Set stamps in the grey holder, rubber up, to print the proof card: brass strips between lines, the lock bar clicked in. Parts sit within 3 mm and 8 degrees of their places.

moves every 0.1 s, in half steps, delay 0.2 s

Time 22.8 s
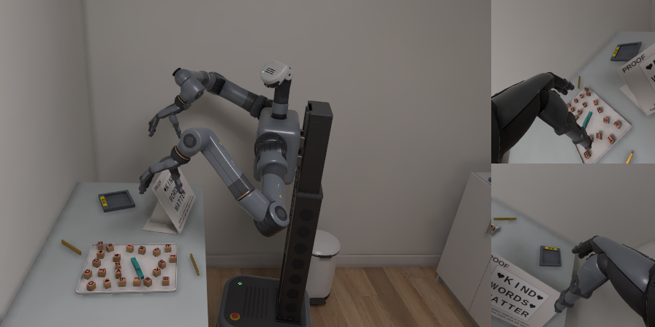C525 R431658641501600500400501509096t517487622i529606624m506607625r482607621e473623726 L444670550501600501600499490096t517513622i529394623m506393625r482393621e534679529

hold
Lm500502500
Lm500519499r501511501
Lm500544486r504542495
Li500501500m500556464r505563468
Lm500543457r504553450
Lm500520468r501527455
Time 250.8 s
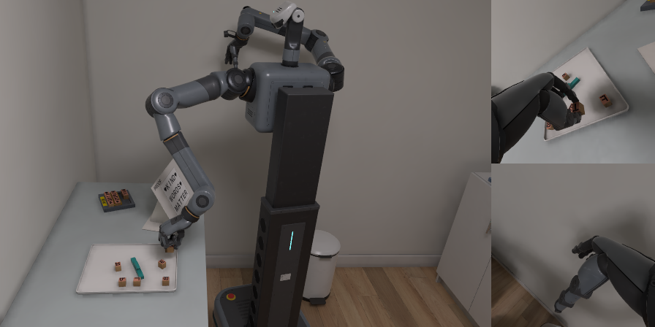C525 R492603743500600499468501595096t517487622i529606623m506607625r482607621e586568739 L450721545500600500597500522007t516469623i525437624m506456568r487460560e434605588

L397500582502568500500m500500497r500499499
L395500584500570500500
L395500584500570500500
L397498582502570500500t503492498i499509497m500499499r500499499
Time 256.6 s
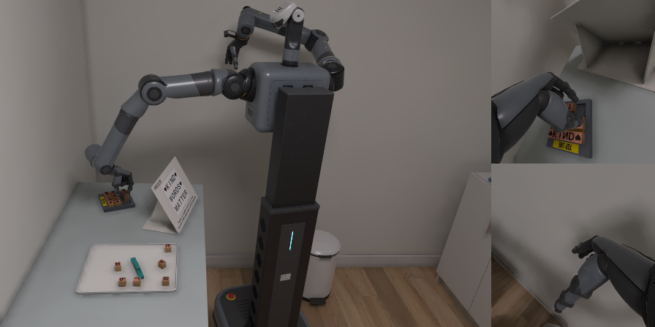C525 R492603743500600499468501595096t517487622i529606623m506607625r482607621e586568739 L389720619501600499455500411016t517476623i525431625m506456573r487460565e425602605

L513500363500436500500m500500501e514502469
L521500366500438502500
L539500378500442502500
L563500385500442502500
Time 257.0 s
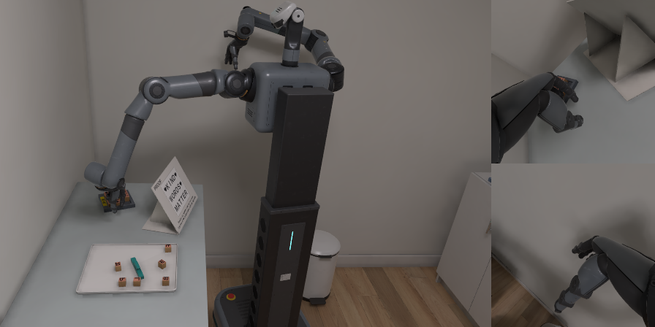C525 R491604743500600499468501595096t517487622i529606623m506607625r482607621e586568739 L392720590501600500501500400016t517476623i526431625m506456575r487460567e428601598

L584502393498446502500
L595500399498448500500
L599500401500450500500
L598500403500450500500
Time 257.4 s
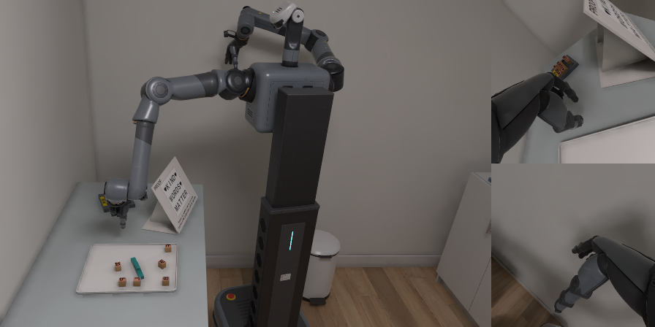C525 R492603743500600499468501595096t517487622i529606623m506607625r482607621e586568739 L408720566501600500541499409016t517476623i526431625m506456575r487460567e432601591

L599500401500450500500
L597502401500450500500e535532460
L594510405500452500500
L587520414500454500500
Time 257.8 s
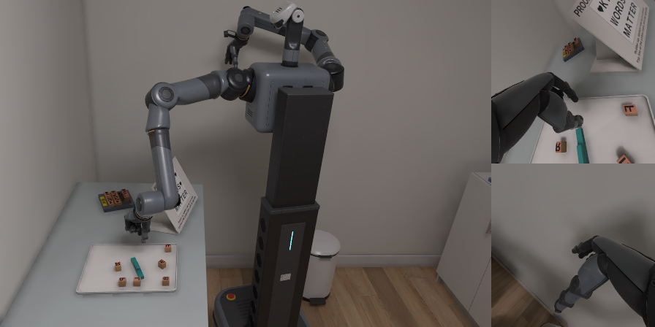C525 R491603743500600499468501595096t517487622i529606623m506607625r482607621e586568739 L429719545500600500572500430016t517476623i526431625m506456575r487460567e438606583

L567524434498466500500
L541522459498478500500
L518514482
hold
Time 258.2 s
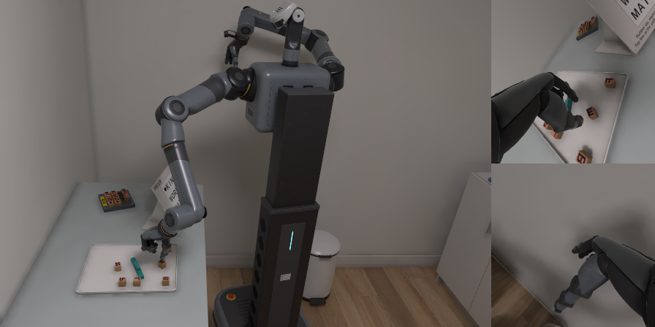C525 R492603743500600499468501595096t517487622i529606623m506607625r482607621e586568739 L444724530500600500587500451016t517476623i526431625m506456575r487460567e448613575

hold
hold
hold
hold
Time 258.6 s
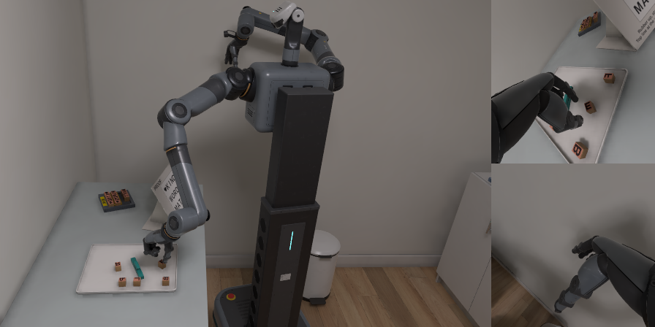C525 R491603743500600499468501595096t517487622i529606623m506607625r482607621e586568739 L444724530501600500588499452016t517476623i526431625m506456575r487460567e449614574

L500498498
hold
hold
hold
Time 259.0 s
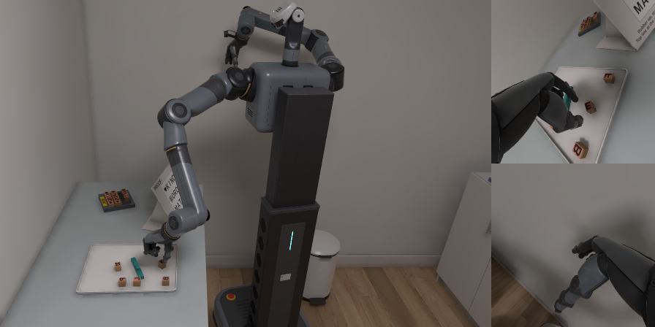C525 R492603743500600499468501595096t517487622i529606623m506607625r482607621e586568739 L444724529501600500588499452016t517476623i526431625m506456575r487460567e449614574

L501504506500498500500
L501512512500496500500
L500520520500496500500
L501526522500494500500
L502528518
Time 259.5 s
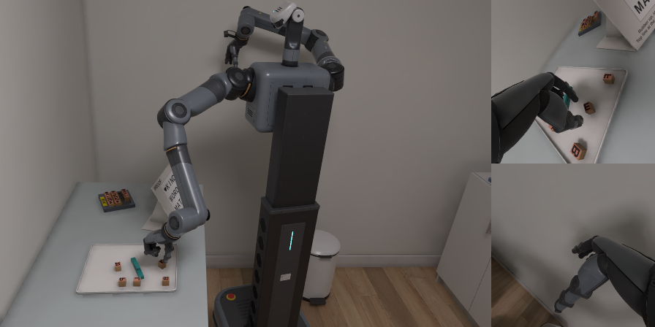C525 R492603743500600499468501595096t517487622i529606623m506607625r482607621e586568739 L444726531501600500589500454016t517476623i526431625m506456575r487460567e448614575

L501528510t500497500i500503500
L500522504t500495500i499505500
L500514500
L500506500t500496500i499505500
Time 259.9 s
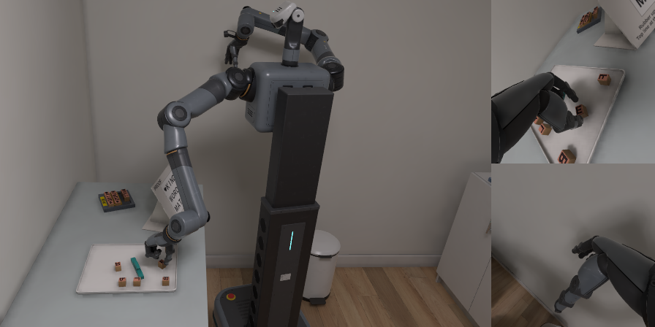C525 R491603743500600499468501595096t517487622i529606623m506607625r482607621e586568739 L445732534501600500590500456013t517474623i525433625m506456575r487460567e449618575

Lt500496500i499504500
Lt500501500i500501500
Lt501497499i500504498m500500499
Lt501493498i499508497m500500497r500500497
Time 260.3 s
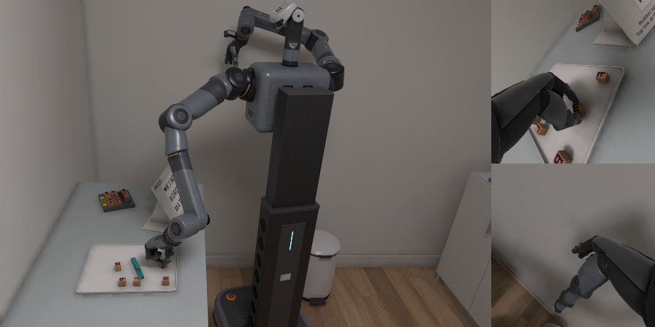C525 R492603743500600499468501595096t517487622i529606623m506607625r482607621e586568739 L445733534500600500590500456009t516471624i525437625m506456575r487460567e450618575

Lt501489497i499510497
L500498498m500500497r500500497
L500490498m500500497r500500497
L500476500m500500497r500500497
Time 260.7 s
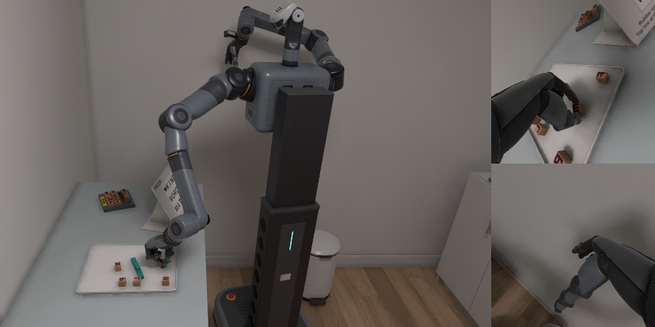C525 R491603743500600499468501595096t517487622i529606623m506607625r482607621e586568739 L445733534501600500590500456007t516471623i525438624m506456572r487460564e450618575

L500456502t503491498m500500497r500500497
L493442507500502500500m500500497r500500497
L477446521500512500500
L456458543500524500500m500500497r500499497
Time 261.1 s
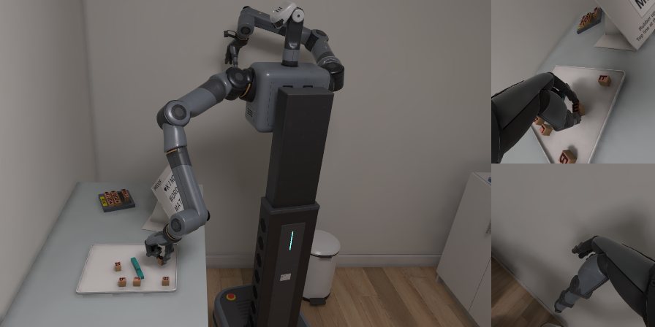C525 R492603743500600499468501595096t517487622i529606623m506607625r482607621e586568739 L444726534500600500590499456007t516470623i525438625m506456569r487460561e446611576

L430476564502538500500e456470543
L412492580502546500500m500500497e458478547
L404500589500550500500m500499498r500499499e465474542
L404500591500552500500
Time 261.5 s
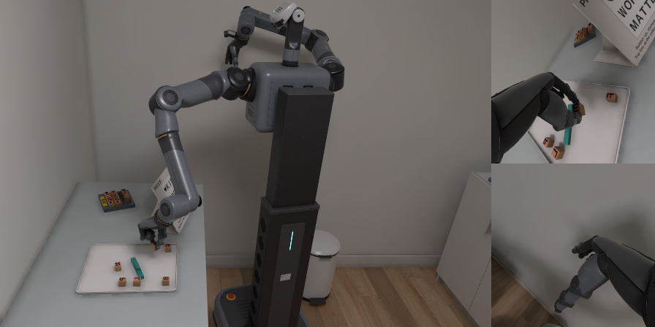C525 R492603743500600499468501595096t517487622i529606623m506607625r482607621e586568739 L433719545500600500578500438007t516471623i525438625m506456565r487459558e437604584

L404500589500552500500
L404500591502552500500
L406498589502550500500
L408498592500552500500
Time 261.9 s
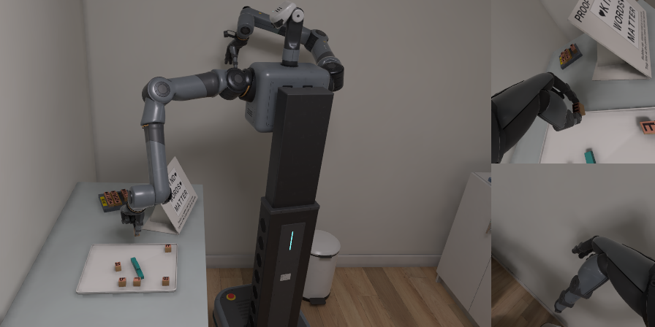C525 R491603743500600499468501595096t517487622i529606623m506607625r482607621e586568739 L412719565500600499549499413008t516470623i525438625m506455564r487458557e431599592

L425500600500556500500
L446500610500558500500
L469498621500562500500
L486498627500566500500
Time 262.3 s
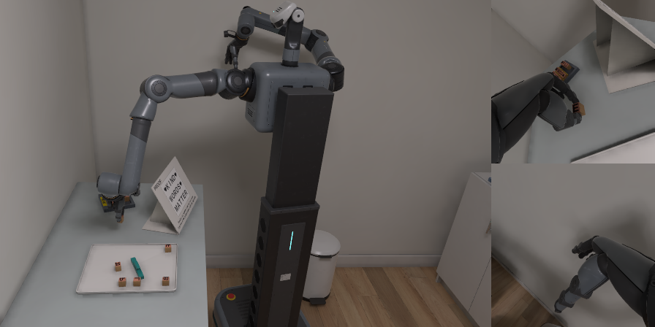C525 R491603743500600499468501595096t517487622i529606623m506607625r482607621e586568739 L394720586500600500510500401008t516470623i525438625m506455564r487458557e428599597

L494500630500568500500
L494500630502566500500
L495510626502564498500
L496520614500560498500
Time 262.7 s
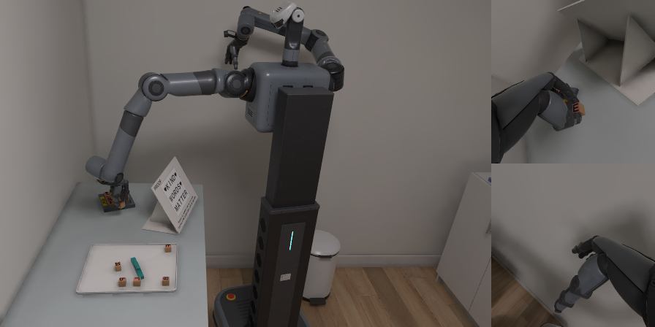C525 R492603743500600499468501595096t517487622i529606623m506607625r482607621e586568739 L391720613499600499462499407008t516470623i525438625m506455564r487458557e425599604

L497524586498544500500
L499520554500528500500e494534532
L501512524500514500500
hold
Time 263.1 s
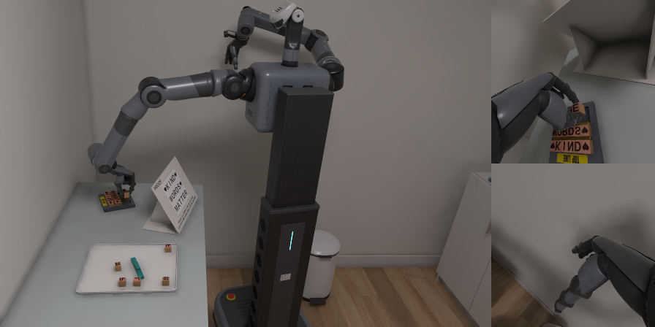C525 R491604744500600499468501595096t517487622i529606623m506607625r482607621e586568739 L390724635499600500431499428008t516470623i525438625m506455564r487458557e424608611

hold
hold
L498506500502502496500
L496512501501506494500
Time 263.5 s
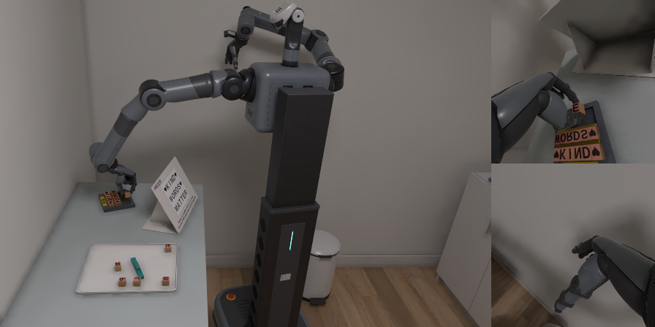C525 R492603743500600499468501595096t517487622i529606623m506607625r482607621e586568739 L390725636499600500428499431008t516470623i525438625m506455564r487458557e423609612

L498518502
L500522500
L502526498
L502526500
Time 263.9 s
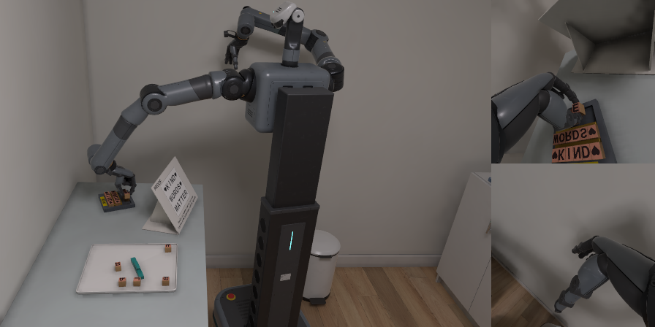C525 R491603743500600499468501595096t517487622i529606623m506607625r482607621e586568739 L389728637502600500426502433008t516470623i525438625m506455564r487458557e424616614

L500518502
L500510504
L497506506
L497504508
